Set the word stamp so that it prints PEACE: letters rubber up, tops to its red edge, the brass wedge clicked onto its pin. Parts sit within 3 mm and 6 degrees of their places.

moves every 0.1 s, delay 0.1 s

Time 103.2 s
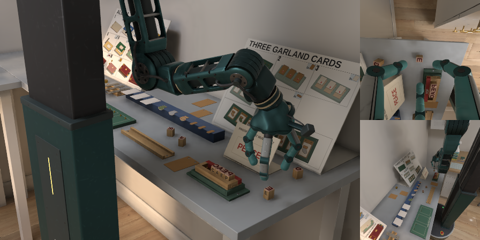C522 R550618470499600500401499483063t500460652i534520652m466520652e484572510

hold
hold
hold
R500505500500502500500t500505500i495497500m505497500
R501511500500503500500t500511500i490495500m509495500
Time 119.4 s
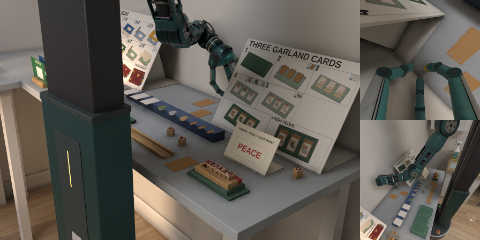C522 R544619610528591471436541565034t500474652i522513653m478513652e494559578

hold
R500502501501497500500
R499503502501493501500
R497504502501490501500m500500501
R497506502501489501500m501500500
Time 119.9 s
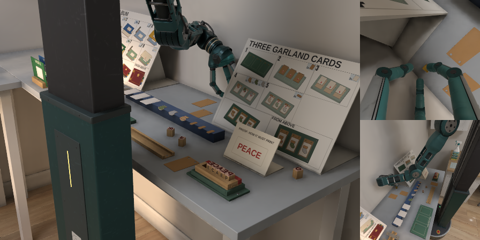C522 R544620611530592475430539559035t500474652i522513653m477513653e493561575

R497510501501490501500
R498513501501493501500
R499515501501496501500
R500517500
R500516500
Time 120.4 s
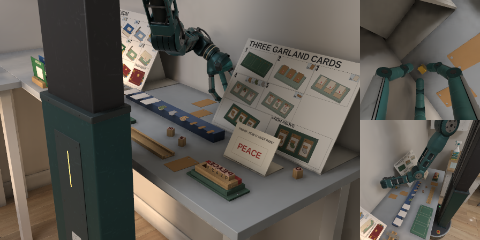C522 R543627612531593479423537551034t500474652i522513653m478513653e491563572

R500513500
R500507500
hold
hold
R500500500t500503500i497498500m503498500
R500501500t500508500i492496500m507496500
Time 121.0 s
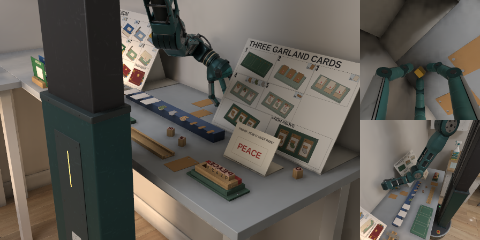C522 R543631612531593480423537551034t500474652i522513653m478513653e491562573

Rt500502499i497498499m502499499
Rt500505498i493496497m507496497
R500500500t500509496i488493494m512493494
Rt500509497i489494495
Rt500507498
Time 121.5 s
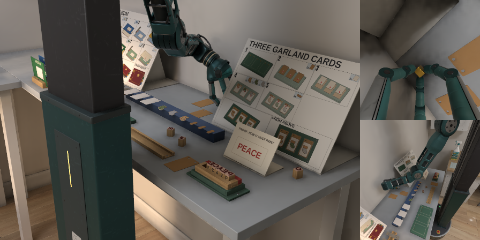C522 R543631612531593480423537551017t500482651i514508651m485508651e491562573

Ri492495496
Rt500507498i491495496m509495496
Rt500507497m510495496
Rm510494495
Ri490495495
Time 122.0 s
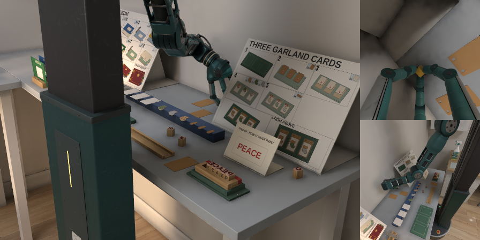C522 R543631612531593480423537551017t500483651i514508651m486508651e491562573

R500499500t500507497
R500493500i490494495m511494495
R500485500m511494494
R497475501500498500500i489494494
R492468502500495502500m511494494
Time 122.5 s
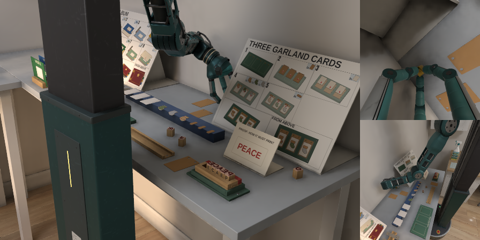C522 R543626612531593480422537551013t500488649i514508651m486508651e490564571

R478471504501487506500
R464480507501477509500m511494494
R452490507502468511500i488494494m512494494
R446497505502463511500i488494494m512494494
R449505501502464509500i488494494m512494494
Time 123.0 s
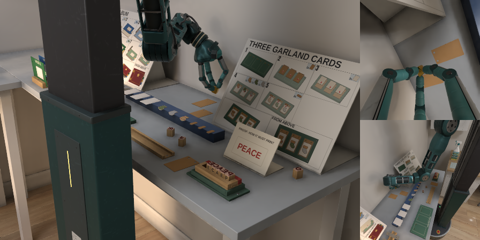C522 R524615615522597493404523516013t500488649i513508651m486508651e481571555

R457513498502469506500i488494493m512494493
R472521498502479504500i488494493m512494493
R487525499501490503500i488494493m512494493
R496521500i488495494m512495494
R499514500i488495494m512495494
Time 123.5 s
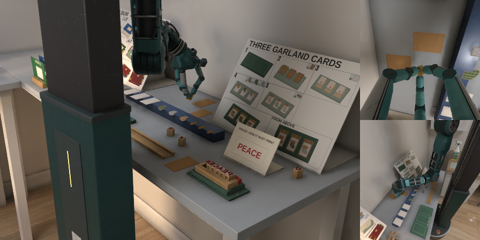C522 R508624615515599503404515476012t500488649i513508651m486508651e478573543

R500511500501500500500i488495494m512495494
R500510500i488495493m512495493
R500508499i488495493m512495493
R500506500i488495493m512495493
R500504500i488495494m512495494
